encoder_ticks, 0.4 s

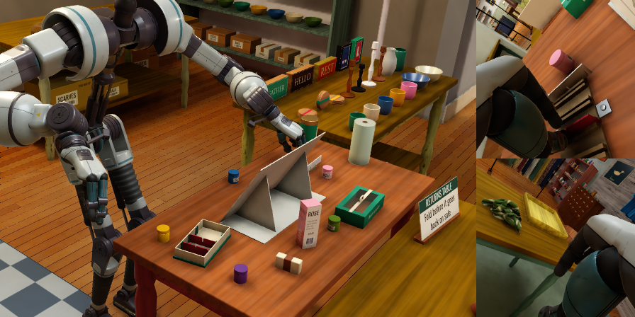R joints -12 77 32 121 34 -62 54, 614 -608 253, 27 -21 -94, 88 -35 33, 30, tips 21 23 153, 22 93 155, 8 54 93. L joints 19 58 -18 127 9 -80 46, 568 419 44, 7 34 -94, -98 -16 -13, 0, tips 21 -44 153, 25 -72 154, 8 -54 93. Torso joints 509. Base. Camera 1599 -1420 1039, -52 73 -44, 80 60 6
1915,2922,2407,3422,2430,1340,2664,30,21,23,153,22,93,155,8,54,93,2261,2703,1846,3497,2152,1138,2566,0,21,-44,153,25,-72,154,8,-54,93,509,0,0,2048

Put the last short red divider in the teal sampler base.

1917,2921,2412,3423,2432,1338,2661,30,21,22,153,22,93,155,9,54,93,2260,2704,1840,3494,2146,1145,2574,0,21,-45,153,25,-73,154,8,-54,93,508,0,0,2048
